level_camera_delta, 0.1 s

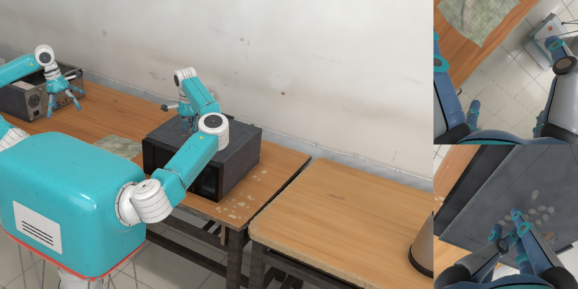R -72 905 1606, 7 99 11, 51 -13 85, 0, tips 0 17 116, 19 0 131, 0 25 132, -17 0 131. L -554 876 1694, 25 97 -1, 82 -22 -53, 125, tips 0 69 123, 96 0 108, 0 -69 123, -90 0 114. Camera 1137, 2 52 85, 100 -3 0

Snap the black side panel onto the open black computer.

R508510515497500502500t500505496i498500500m500493499r498500500 L500500500500500500499t500499499i500500500m500500500r496500496
